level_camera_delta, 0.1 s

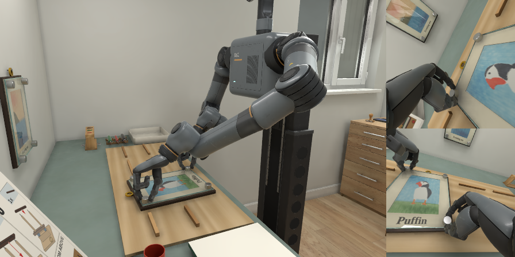R -22 383 953, 9 95 -31, -100 9 -3, 6, tips 16 31 123, 25 63 125, 6 44 66, -13 41 58. L -146 381 700, -7 95 -31, 100 8 0, 8, tips 16 -28 123, 25 -61 124, 6 -44 66, -13 -41 59. Base. Camera 425, 0 23 97, 100 0 0

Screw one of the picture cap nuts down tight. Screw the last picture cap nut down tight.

R501501500491525499494t503508498i500492497m500500498r500500500 L499501499491525503492t502491498i500507498m500500499r500499499 B500500500
